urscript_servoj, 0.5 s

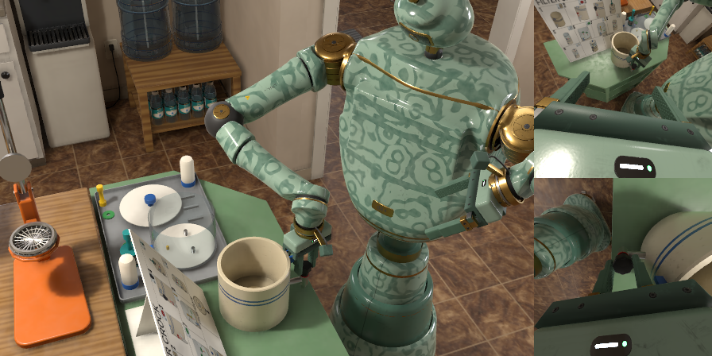R joints 76 28 -104 114 94 -92 -140, 338 -83 92, 0 0 -100, 98 -21 1, 32. L joints 58 78 -25 135 -86 81 -35, 333 201 440, 26 -70 -66, -94 -35 0, 110. Torso joints 448. Base. Camera 1227 512 1266, -59 -48 -65, -64 77 2
servoj([1.3194, 0.4809, -1.8067, 1.9824, 1.6414, -1.6121, -2.4402]) # right
rq_move(181) # right
servoj([1.0063, 1.3678, -0.4434, 2.3576, -1.4933, 1.4099, -0.6193]) # left
rq_move(0) # left
set_torso([0.448])
set_base([0.000, 0.000, 0.0000])

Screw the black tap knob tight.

servoj([1.3325, 0.4795, -1.8230, 1.9839, 1.6363, -1.5983, -1.9228]) # right
rq_move(255) # right
servoj([1.0084, 1.3653, -0.4446, 2.3576, -1.4958, 1.4118, -0.6176]) # left
set_base([0.000, 0.000, 0.0003])
